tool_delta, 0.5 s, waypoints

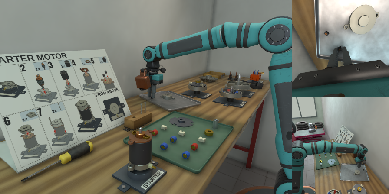R 40 315 1073, 0 100 0, 83 0 -55, 15. Camera 339, 1 29 96, 100 -3 0

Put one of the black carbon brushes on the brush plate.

R500500500500500500490
